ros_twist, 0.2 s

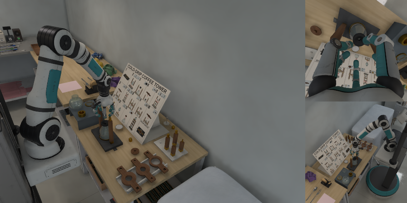R 438 249 224, 1 5 -100, 48 88 5, 69, tips 0 -26 147, 38 -12 147, 34 46 147, -26 36 147, -25 -8 147. Base. Camera 35 -762 1012, 51 67 -54, 82 -57 6

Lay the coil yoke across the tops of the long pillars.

twist: {linear: {x: -0.003, y: -0.025, z: 0.113}, angular: {x: 0.00, y: 0.00, z: 0.00}}
gripper: {position: 0.068}
thumb: {thumb_x: 0.000, thumb_y: -0.035, thumb_z: 0.000}
index: {index_x: 0.033, index_y: -0.009, index_z: 0.000}
middle: {middle_x: 0.020, middle_y: 0.032, middle_z: 0.002}
ring: {ring_x: -0.022, ring_y: 0.031, ring_z: 0.000}
little: {little_x: -0.033, little_y: -0.008, little_z: 0.000}
cmd_vel: {linear: {x: 0.000, y: 0.000}, angular: {z: 0.00}}
